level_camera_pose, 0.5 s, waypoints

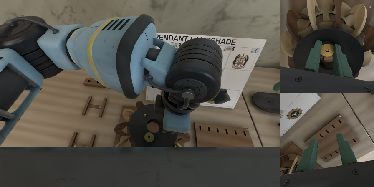R 417 285 197, -1 100 0, 83 1 -55, 36. L 78 341 123, 0 100 -1, -18 -1 -98, 22. Base. Head 0 57. Camera 534, 0 84 54, 100 0 0
R604571299499600500583501445036 L519585281500600499482499402022 B500500500 E500500

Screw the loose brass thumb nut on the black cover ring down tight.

L519585281500600499482499402036
